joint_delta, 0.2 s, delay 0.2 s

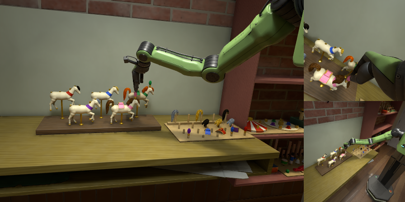R joints 24 43 78 -88 65, 505 -586 205, 0 -11 -99, 19 -98 11, 0, tips 15 39 125, 16 54 126, 7 44 74, -10 40 66. Torso joints 811. Base. Camera 486 450 412, -6 -97 -25, -100 4 7

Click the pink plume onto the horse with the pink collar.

R495498496508504501t500508498i501492498m500500497r500500497 B500500500
